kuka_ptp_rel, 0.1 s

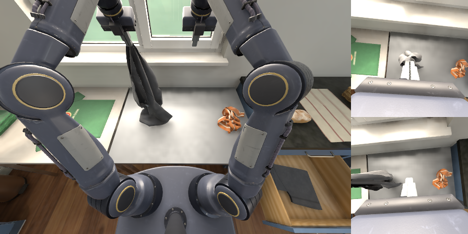R joints -32 35 0 38 -29 93 23, 577 -79 888, 42 0 -91, 0 -100 0, 0. L joints -17 27 6 44 -30 91 13, 578 195 888, 43 0 -90, 0 -100 0, 2. Torso joints 555. Base. Head 0 55. Camera 46 0 1111, 57 0 -82, 0 -100 0

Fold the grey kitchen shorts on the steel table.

R: GRIP(0.4)
L: GRIP(0.0)
